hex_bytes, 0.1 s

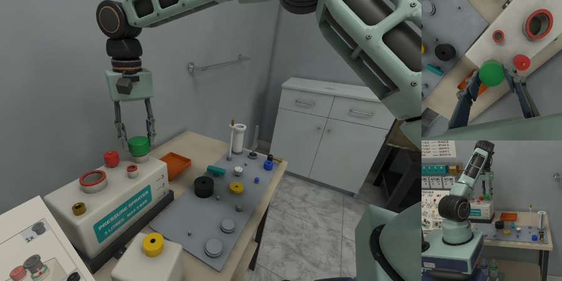R -188 268 486, -1 100 0, -88 -1 -48, 52. Base. Camera 1232, 2 47 88, 100 -3 0

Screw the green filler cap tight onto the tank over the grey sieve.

800802835800800800B2A800800800
